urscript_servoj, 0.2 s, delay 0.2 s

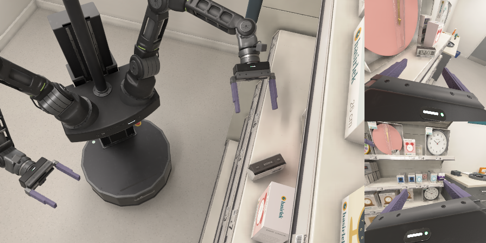R joints -12 -8 -59 141 82 67 15, 450 -269 1084, 81 58 -7, 58 -78 24, 110. L joints 11 -10 -17 94 42 51 104, 556 396 1284, 86 -33 -40, -36 -93 -1, 110. Torso joints 541. Camera 937 -72 2115, -46 24 -86, 46 89 0
servoj([-0.2137, -0.1331, -1.0312, 2.4546, 1.4328, 1.1697, 0.2664]) # right
rq_move(0) # right
servoj([0.1878, -0.1699, -0.2977, 1.6322, 0.7395, 0.8945, 1.8187]) # left
rq_move(0) # left
set_torso([0.541])

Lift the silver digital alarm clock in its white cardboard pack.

servoj([-0.2139, -0.1318, -1.0316, 2.4535, 1.4321, 1.1712, 0.2673]) # right
servoj([0.1414, -0.0091, -0.0417, 1.4449, 0.1767, 0.7369, 2.5177]) # left
